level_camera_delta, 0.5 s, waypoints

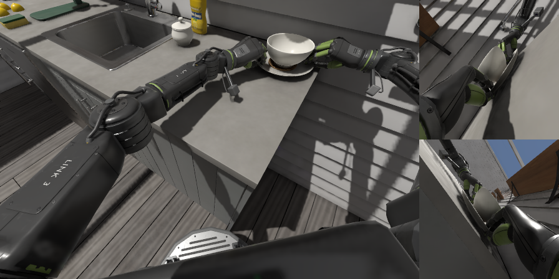R 354 323 575, -55 61 57, -70 -71 9, 0, tips 13 41 123, 20 55 125, 3 53 125, -12 50 122, -27 52 109. L 174 321 577, 52 62 59, -70 71 -12, 0, tips 13 -39 124, 23 -52 125, 6 -51 124, -10 -43 56, -22 -42 51. Camera 342, 0 81 59, 100 0 0

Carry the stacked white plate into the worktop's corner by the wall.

R510499512500509499500t504538477i499475487m501490495r500501500l500500500 L509500510500487501500t505457473i495520490m498517489r499500501l500500500
